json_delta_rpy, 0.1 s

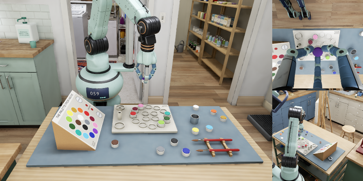R 352 274 213, -14 0 -99, 51 86 -7, 25, tips 0 -21 146, 19 10 146, -17 10 146. Base. Camera 1221 167 591, -89 7 -45, 6 100 3

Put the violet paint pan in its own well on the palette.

{"arm": {"position": {"x": -7.1, "y": 6.5, "z": -21.0}, "grip": 0.07}}
